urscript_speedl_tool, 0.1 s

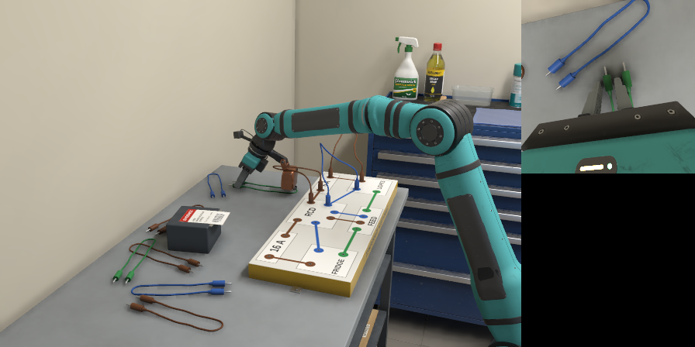R -75 683 1721, -46 87 14, 30 0 96, 23. Base. Camera 703, 0 35 94, 100 1 0

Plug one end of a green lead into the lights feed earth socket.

speedl(in_tool([0.000, -0.002, 0.004, 0.00, 0.00, 0.00]), a=5)
rq_move(202)
set_base([0.000, 0.000, 0.00])
